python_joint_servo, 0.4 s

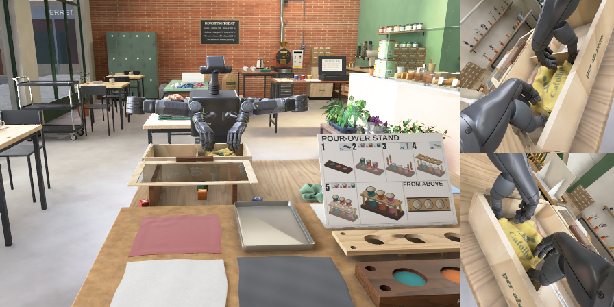R joints 112 41 -97 132 -126 71 -109, 451 -60 892, 16 -1 -99, 88 46 13, 30, tips 15 24 124, 21 69 125, 4 69 126, -12 70 122, -28 72 109. L joints 113 46 -98 131 57 -60 58, 457 71 891, 16 -1 -99, -79 60 -14, 30, tips 15 -24 124, 21 -69 125, 4 -69 125, -13 -70 122, -28 -72 109. Torso joints 174. Base. Camera 2411 -153 1391, -96 10 -26, 10 99 0
right.servo_j([1.963, 0.709, -1.689, 2.305, -2.203, 1.238, -1.895])
right.gripper.move(0.030)
right.move_thumb(0.015, 0.024, 0.124)
right.move_index(0.021, 0.069, 0.125)
right.move_middle(0.004, 0.069, 0.126)
right.move_ring(-0.012, 0.070, 0.122)
right.move_little(-0.028, 0.072, 0.109)
left.servo_j([1.969, 0.806, -1.712, 2.281, 1.002, -1.053, 1.006])
left.gripper.move(0.030)
left.move_thumb(0.015, -0.024, 0.124)
left.move_index(0.021, -0.069, 0.125)
left.move_middle(0.004, -0.069, 0.125)
left.move_ring(-0.013, -0.070, 0.122)
left.move_little(-0.028, -0.072, 0.109)
torso.move(0.174)
base.move(0.000, 0.000, 0.000)

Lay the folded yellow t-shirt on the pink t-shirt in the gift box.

right.servo_j([2.061, 0.720, -1.621, 2.228, -1.963, 1.241, -2.003])
right.move_ring(-0.013, 0.070, 0.121)
right.move_little(-0.028, 0.071, 0.110)
left.servo_j([2.076, 0.804, -1.659, 2.200, 1.265, -1.079, 0.877])
left.move_middle(0.004, -0.069, 0.126)
left.move_little(-0.027, -0.072, 0.109)
torso.move(0.175)
